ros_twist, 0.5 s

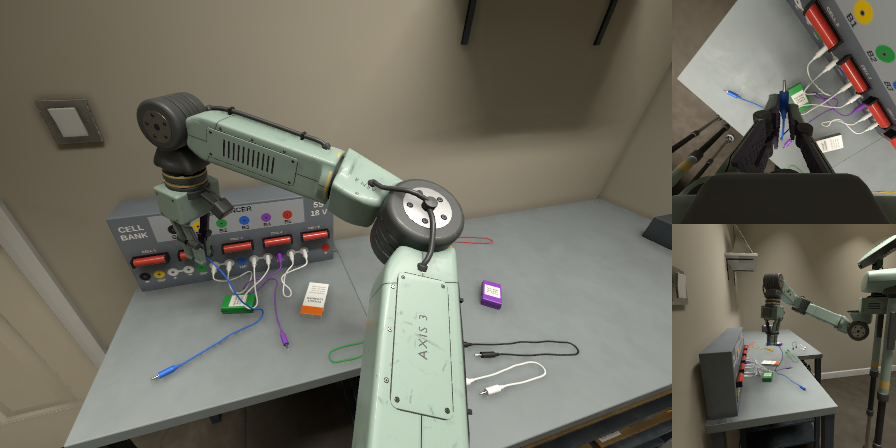R 588 393 191, 3 15 -99, 98 -19 0, 10. Base. Camera 242 24 519, 82 23 -53, 27 -96 0

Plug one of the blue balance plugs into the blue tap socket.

twist: {linear: {x: 0.094, y: -0.034, z: -0.196}, angular: {x: 0.07, y: -0.05, z: -1.29}}
gripper: {position: 0.000}
cmd_vel: {linear: {x: 0.000, y: 0.000}, angular: {z: 0.000}}
